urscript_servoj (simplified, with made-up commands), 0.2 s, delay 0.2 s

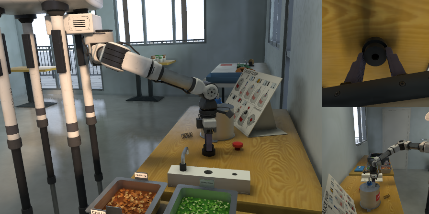R joints 75 93 -114 91 -87 65 16, 693 -287 37, 1 0 -100, -2 -100 0, 40. Torso joints 672. Base. Camera 519 -1324 467, -1 97 -25, 100 0 -5
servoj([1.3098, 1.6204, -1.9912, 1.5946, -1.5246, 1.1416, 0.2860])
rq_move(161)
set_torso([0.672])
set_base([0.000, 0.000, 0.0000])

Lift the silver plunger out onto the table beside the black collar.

servoj([1.3273, 1.7071, -1.9148, 1.6583, -1.4551, 1.2103, 0.1494])
rq_move(175)
set_base([0.000, 0.000, -0.0002])
